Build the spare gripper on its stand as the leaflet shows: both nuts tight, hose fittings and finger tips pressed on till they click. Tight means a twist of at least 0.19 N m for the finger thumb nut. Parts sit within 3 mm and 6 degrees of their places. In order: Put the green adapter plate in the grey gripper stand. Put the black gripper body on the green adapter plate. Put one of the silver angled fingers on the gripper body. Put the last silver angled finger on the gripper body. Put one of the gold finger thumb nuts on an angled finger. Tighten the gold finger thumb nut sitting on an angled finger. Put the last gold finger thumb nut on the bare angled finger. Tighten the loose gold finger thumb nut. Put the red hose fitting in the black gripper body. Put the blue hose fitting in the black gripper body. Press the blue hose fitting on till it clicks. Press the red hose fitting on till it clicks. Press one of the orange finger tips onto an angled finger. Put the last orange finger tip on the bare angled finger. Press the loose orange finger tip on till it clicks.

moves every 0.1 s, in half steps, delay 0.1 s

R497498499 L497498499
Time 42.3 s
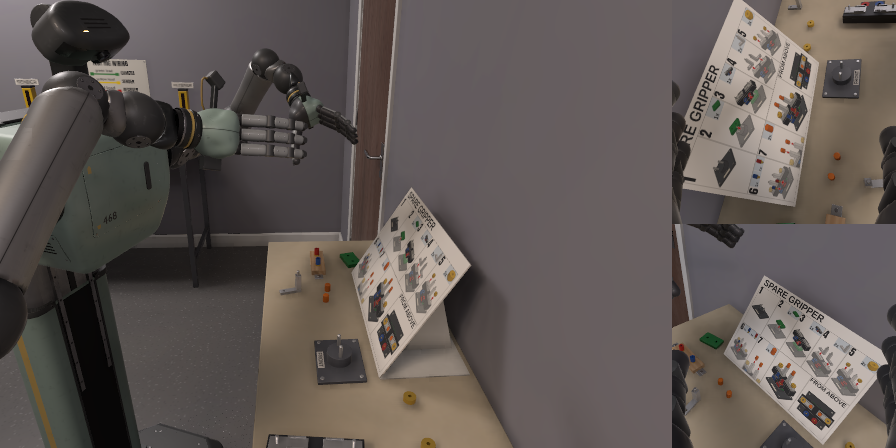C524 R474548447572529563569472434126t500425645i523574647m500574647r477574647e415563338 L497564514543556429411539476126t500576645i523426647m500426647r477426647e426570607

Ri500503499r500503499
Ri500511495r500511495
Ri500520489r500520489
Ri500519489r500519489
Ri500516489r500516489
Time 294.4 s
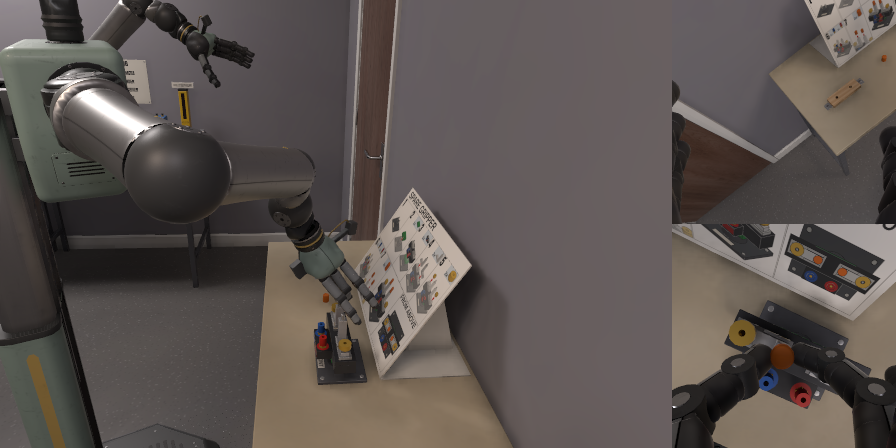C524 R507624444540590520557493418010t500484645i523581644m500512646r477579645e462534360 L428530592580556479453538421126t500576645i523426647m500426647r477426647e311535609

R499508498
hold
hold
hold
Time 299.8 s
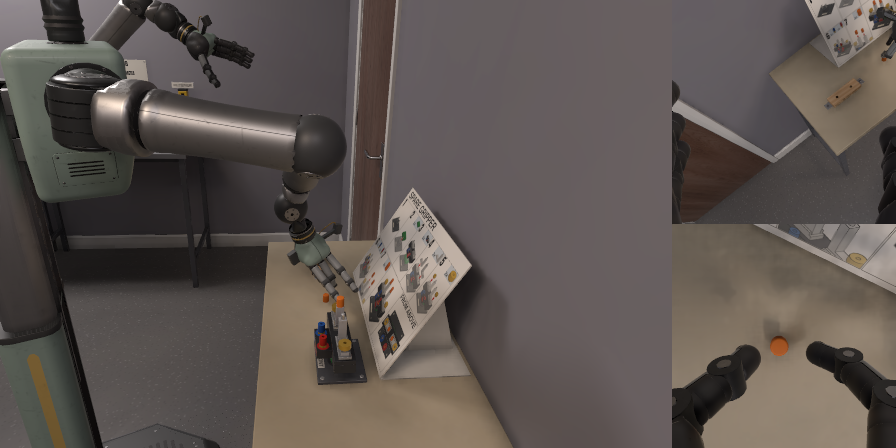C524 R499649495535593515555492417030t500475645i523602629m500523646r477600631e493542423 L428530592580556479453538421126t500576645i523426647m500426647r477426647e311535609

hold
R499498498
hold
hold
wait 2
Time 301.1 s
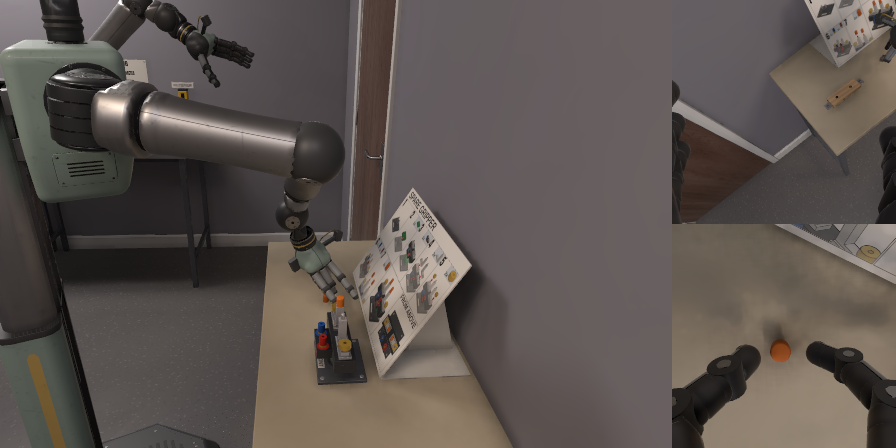C524 R499654495534593514555492417030t500475645i523602629m500523646r477600631e493545423 L428530592580556479453538421126t500576645i523426647m500426647r477426647e311535609

R498522496
R498512496t500505500m500496500
R497502499t500505500m500496500
Rt500505500m500496500
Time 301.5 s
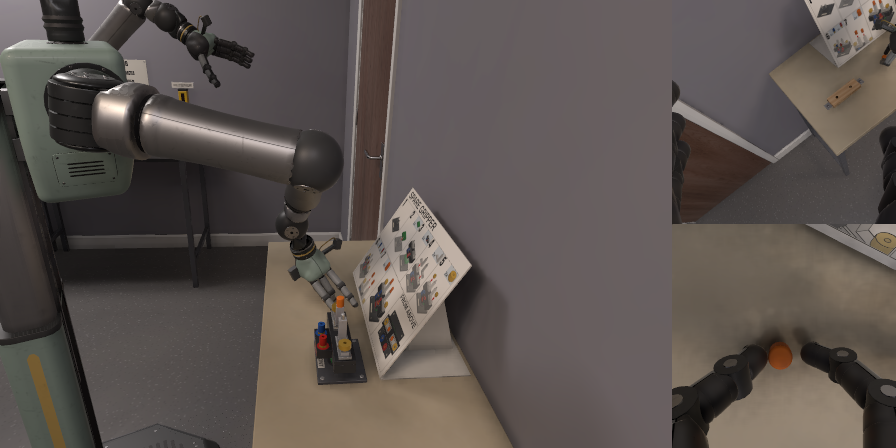C524 R499659495534593515556493418021t500480645i523602629m500518646r477600632e492548423 L428530592580556479453538421126t500576645i523426647m500426647r477426647e311535609

Rt500505500m500496500
Rt500505500m500496500
Rt500502500m500499500
Rt500504498i500499501m500492497r500502498
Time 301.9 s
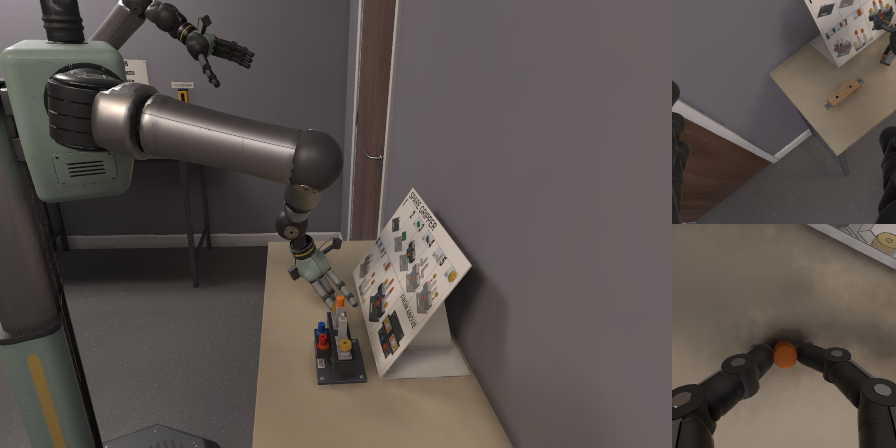C524 R499658495534593515556493418013t500484645i523602629m500516647r477600632e492548424 L428530592580556479453538421126t500576645i523426647m500426647r477426647e311535609

Rt500509496i500497503m500484493r500499501
Rt500514494i500494505m500478490r500496503
Ri500494505r500494505
R499494498t500514494i500494505r500494505
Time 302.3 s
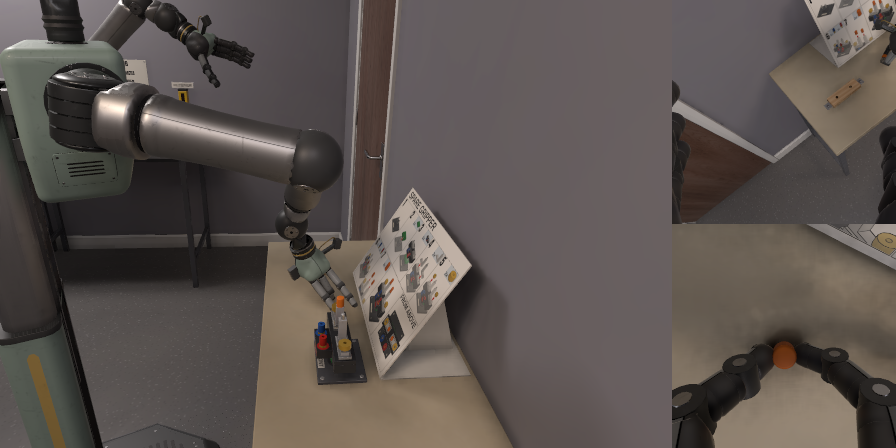C524 R499658495534593515556493418010t500485645i523598632m500513646r477596635e492548424 L428530592580556479453538421126t500576645i523426647m500426647r477426647e311535609

R500472496i500494505r500493505
R500444491501502497500i500493505r500496503
R500420482500500496500i500493504r500498501
R502408472500500496500t500513495i500493504m500482492
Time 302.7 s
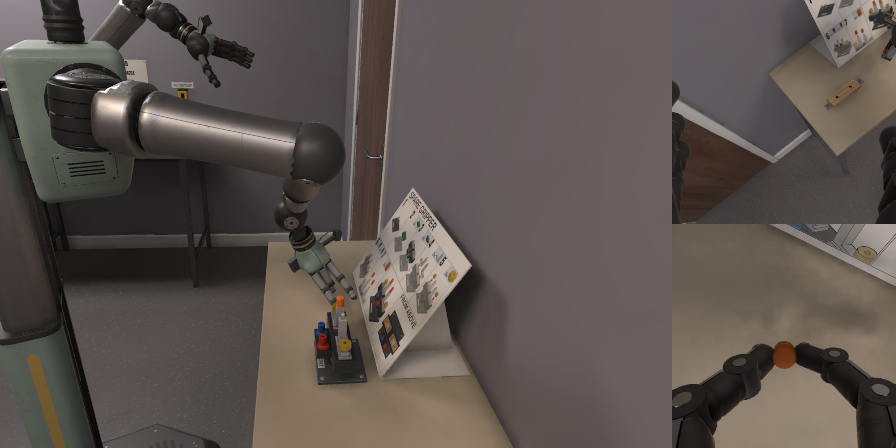C524 R499650494536592516556492417010t500486644i523591638m500513646r477589640e493545422 L428530592580556479453538421126t500576645i523426647m500426647r477426647e311535609

R503406458498500496500t500514494i500493504m500479491e500442457
R505412444498500496500i500493504r500497502e492440446
R508422433i500493504r500495503
R510430423r500496502
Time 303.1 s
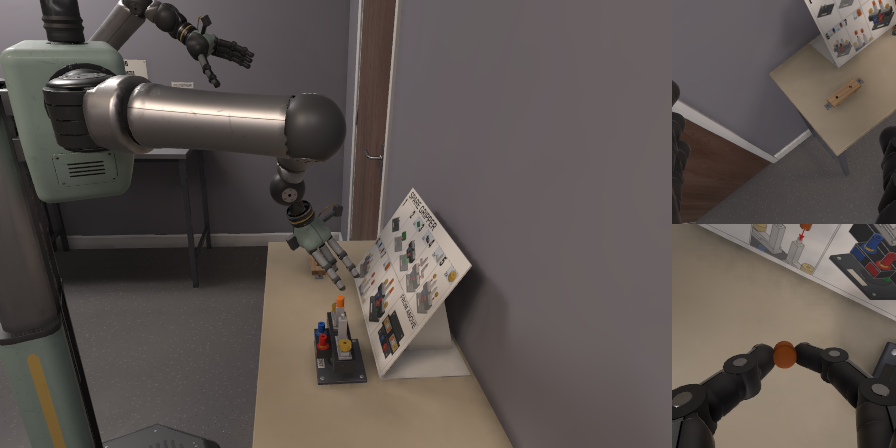C524 R501631485538591516556491417010t500486644i523583643m500513646r477587641e493533412 L428530592580556479453538421126t500576645i523426647m500426647r477426647e311536609

R511440416
R510450410r500498501
R511458407r500497501
R512466404t500512495m500481492
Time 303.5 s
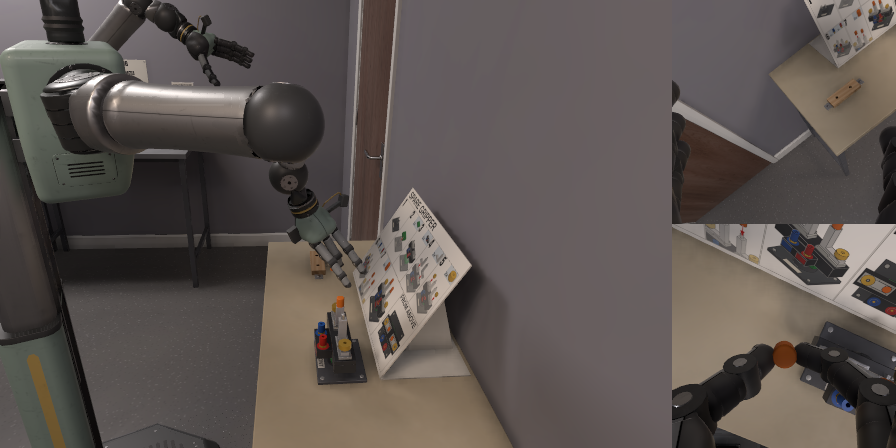C524 R503618466538591515556491417010t500486644i523579645m500513646r477583643e485527389 L428530592580556479453538421126t500576645i523426647m500426647r477426647e311536609

R512478401499500503500t500511496m500483493r500497501
R513488399t500506497i500499500m500490496r500496502
R514506401500498504500t500506498m500491497
R512520409498498505500
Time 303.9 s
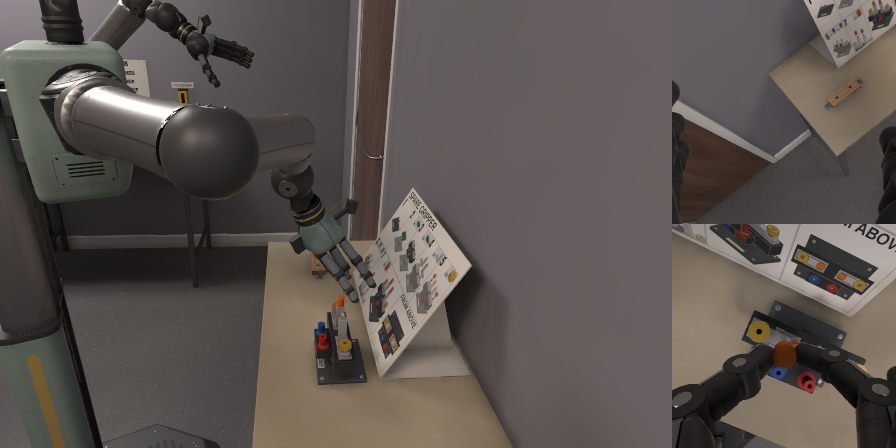C524 R506614445537592515556492418011t500485645i523578645m500514646r477579645e468530366 L428530592580556479453538421126t500576645i523426647m500426647r477426647e311536609

R509534435r500499500
R505540461499500503500
R502526486
R498508496
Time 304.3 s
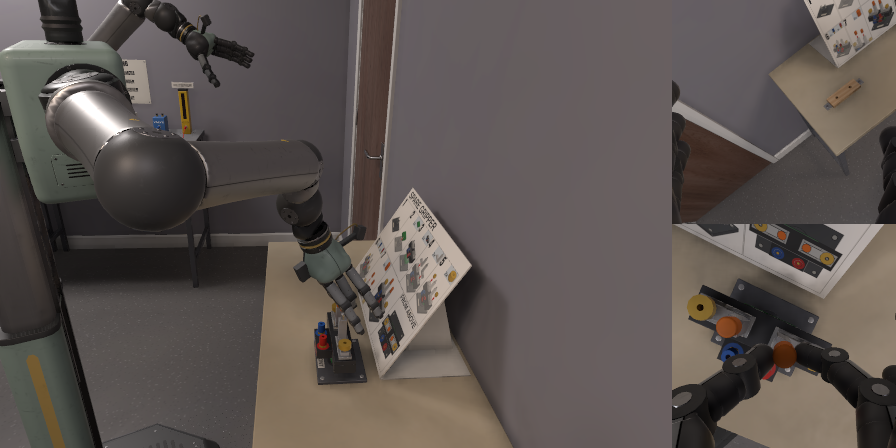C524 R508622432533593515557493418011t500485645i523578645m500514646r477577645e456534356 L428530592580556479453539421126t500576645i523426647m500426647r477426647e311535609

hold
hold
hold
hold
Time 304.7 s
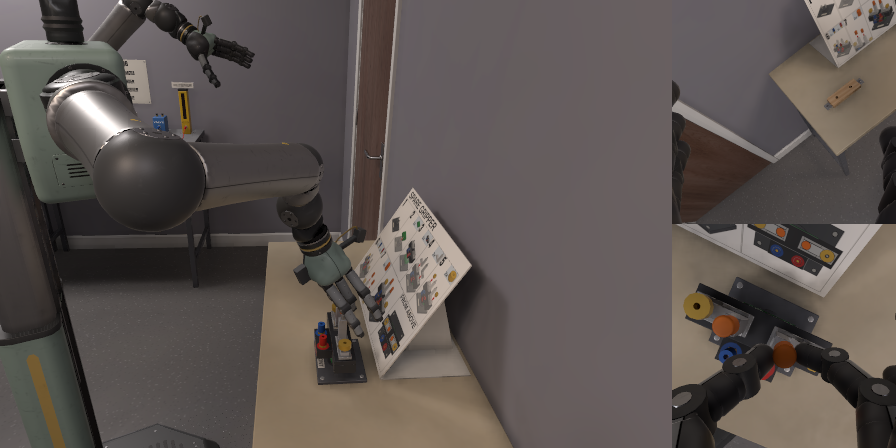C524 R508622432534593515557493418011t500485645i523578645m500514646r477577645e456534356 L428530592580556479453538421126t500576645i523426647m500426647r477426647e311535609

hold
R499500503
hold
R497498499
hold
